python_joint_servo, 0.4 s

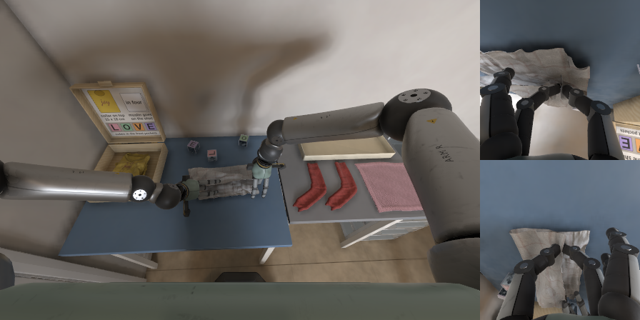R joints 90 21 -121 91 -48 -4 -29, 548 -65 873, 12 15 -98, -98 -14 -14, 0, tips 0 -8 145, 23 79 145, 0 6 148, -23 78 145. L joints 77 52 -124 118 -11 -48 29, 514 179 872, 60 -17 -78, 12 99 -12, 0, tips 0 12 144, 23 -78 145, 0 -6 145, -23 -89 140. Torso joints 827. Base. Head 0 52. Camera 131 1 1546, 61 0 -79, 0 -100 0
right.servo_j([1.567, 0.359, -2.111, 1.591, -0.841, -0.076, -0.505])
right.gripper.move(0.000)
right.move_thumb(0.000, -0.008, 0.145)
right.move_index(0.023, 0.079, 0.145)
right.move_middle(0.000, 0.006, 0.148)
right.move_ring(-0.023, 0.078, 0.145)
left.servo_j([1.353, 0.902, -2.166, 2.065, -0.199, -0.835, 0.513])
left.gripper.move(0.000)
left.move_thumb(0.000, 0.012, 0.144)
left.move_index(0.023, -0.078, 0.145)
left.move_middle(0.000, -0.006, 0.145)
left.move_ring(-0.023, -0.089, 0.140)
torso.move(0.827)
base.move(0.000, 0.000, 0.000)
head.move(0.000, 0.909)

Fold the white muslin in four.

right.servo_j([1.539, 0.363, -2.120, 1.615, -0.844, -0.098, -0.474])
right.move_thumb(0.000, 0.006, 0.139)
right.move_middle(0.000, -0.016, 0.137)
left.servo_j([1.252, 0.921, -2.167, 2.063, -0.024, -0.855, 0.329])
left.move_thumb(0.000, 0.003, 0.140)
left.move_index(0.023, -0.077, 0.145)
left.move_middle(0.000, 0.006, 0.138)
head.move(0.000, 0.910)
